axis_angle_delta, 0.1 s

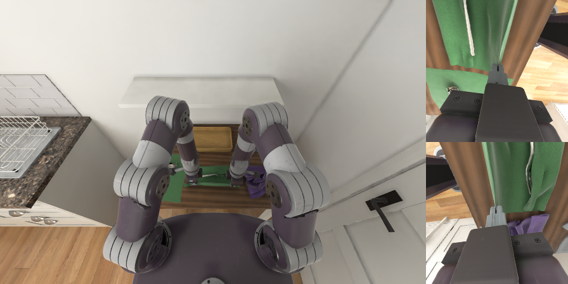R 337 -105 73, -3 2 -100, 100 1 -3, 2. L 345 96 77, -6 0 -100, -100 0 6, 2. Base. Head 0 52. Camera 17 0 836, 61 0 -79, 0 -100 0

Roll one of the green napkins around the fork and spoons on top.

right position: 0.2 0.0 0.2; rotation: -0.83 0.56 -0.03 0.7; gripper: 0.3
left position: 0.0 0.0 0.0; gripper: 0.3
base: 0.0 0.0 0.0
